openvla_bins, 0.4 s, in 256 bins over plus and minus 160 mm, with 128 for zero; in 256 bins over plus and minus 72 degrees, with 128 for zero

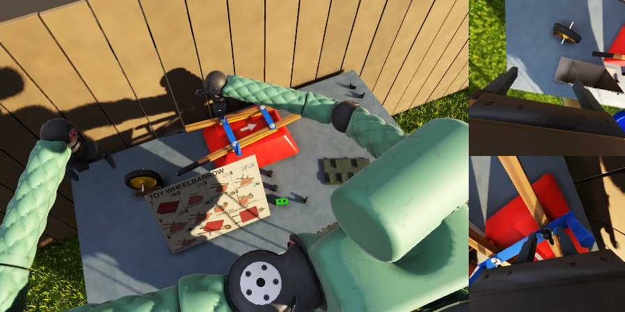R -53 -177 1428, 7 50 87, -3 -87 50, 42. L -450 47 1052, 8 50 86, 93 -34 11, 110. Base. Camera 1303, -8 -50 -87

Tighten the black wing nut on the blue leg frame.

126 120 115 121 85 52 97 128 128 128 128 128 128 255 128 128 128
